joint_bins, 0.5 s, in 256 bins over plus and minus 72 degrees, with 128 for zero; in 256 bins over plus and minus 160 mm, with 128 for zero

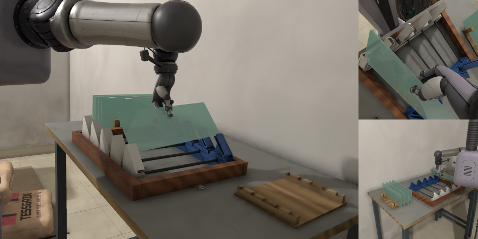R joints 139 89 37 134 -96 -95 -24, 295 -306 944, -27 -67 -70, 26 65 -72, 0, tips 12 33 103, 20 44 105, 5 44 105, -8 36 47. Torso joints 782. Base. Camera -372 -753 1113, 83 51 -22, 54 -84 7

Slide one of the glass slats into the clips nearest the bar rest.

131 124 132 131 134 129 130 0 128 128 128 128 128 128 128 128 128 128 128 128 128 128 128 128
